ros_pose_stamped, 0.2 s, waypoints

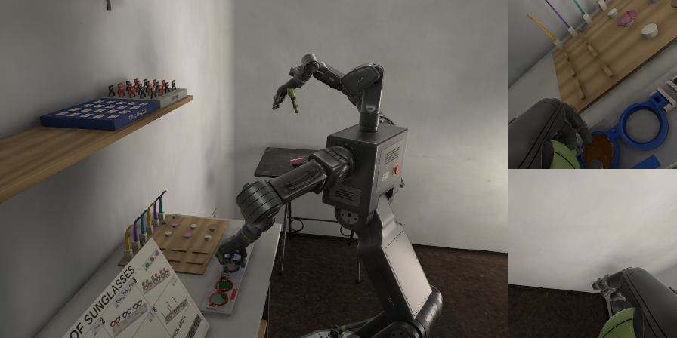R 481 -178 453, 0 0 -100, 100 0 0, 96, tips 15 -12 123, 21 106 124, 4 106 125, -13 107 122, -28 104 102. L 287 382 22, 0 0 -100, -87 -49 0, 12, tips 17 -28 107, 17 -66 108, 6 -43 74, -10 -40 66, -22 -39 60. Base. Camera -480 1206 782, 60 -73 -34, -77 -64 1
right_pose: {position: {x: 0.4807, y: -0.1777, z: 0.4525}, orientation: {x: -0.707, y: -0.707, z: 0.001, w: 0.001}}
right_gripper: {position: 0.0960}
right_thumb: {thumb_x: 0.0149, thumb_y: -0.0120, thumb_z: 0.1231}
right_index: {index_x: 0.0211, index_y: 0.1056, index_z: 0.1242}
right_middle: {middle_x: 0.0039, middle_y: 0.1063, middle_z: 0.1253}
right_ring: {ring_x: -0.0125, ring_y: 0.1067, ring_z: 0.1216}
right_little: {little_x: -0.0282, little_y: 0.1043, little_z: 0.1022}
left_pose: {position: {x: 0.2870, y: 0.3819, z: 0.0219}, orientation: {x: -0.865, y: 0.503, z: 0.003, w: 0.000}}
left_gripper: {position: 0.0115}
left_thumb: {thumb_x: 0.0170, thumb_y: -0.0280, thumb_z: 0.1066}
left_index: {index_x: 0.0174, index_y: -0.0656, index_z: 0.1079}
left_middle: {middle_x: 0.0061, middle_y: -0.0433, middle_z: 0.0738}
left_ring: {ring_x: -0.0097, ring_y: -0.0399, ring_z: 0.0660}
left_little: {little_x: -0.0216, little_y: -0.0391, little_z: 0.0597}
base: {forward: 0.0000, left: 0.0000, turn_left: 0.000}

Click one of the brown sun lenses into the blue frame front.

right_pose: {position: {x: 0.4808, y: -0.1778, z: 0.4525}, orientation: {x: -0.707, y: -0.707, z: 0.001, w: 0.001}}
left_pose: {position: {x: 0.2872, y: 0.3820, z: 0.0218}, orientation: {x: -0.865, y: 0.503, z: 0.003, w: 0.000}}
left_gripper: {position: 0.0082}
left_thumb: {thumb_x: 0.0175, thumb_y: -0.0299, thumb_z: 0.1055}
left_index: {index_x: 0.0183, index_y: -0.0629, index_z: 0.1068}
left_middle: {middle_x: 0.0061, middle_y: -0.0434, middle_z: 0.0734}
left_ring: {ring_x: -0.0102, ring_y: -0.0399, ring_z: 0.0655}
left_little: {little_x: -0.0206, little_y: -0.0391, little_z: 0.0591}
base: {forward: 0.0001, left: -0.0001, turn_left: 0.000}
